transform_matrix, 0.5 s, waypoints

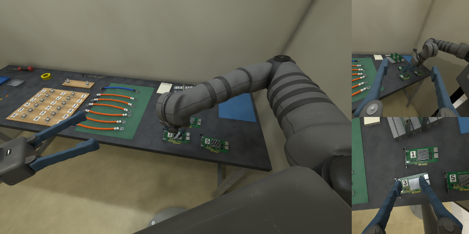R 430 -143 69, 37 -14 -92, -48 -87 -6, 52. L 372 129 268, 33 -94 -7, -93 -33 17, 124. Camera 93 -25 572, 61 -21 -77, -33 -94 0
right matrix: 0.796 -0.482 0.366 0.430 -0.463 -0.875 -0.143 -0.143 0.389 -0.056 -0.919 0.069; gripper: 0.052
left matrix: 0.183 -0.927 0.327 0.372 -0.009 -0.334 -0.942 0.129 0.983 0.169 -0.070 0.268; gripper: 0.124

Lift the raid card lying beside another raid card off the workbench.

right matrix: 0.807 -0.430 0.404 0.418 -0.392 -0.903 -0.176 -0.146 0.441 -0.017 -0.898 0.024
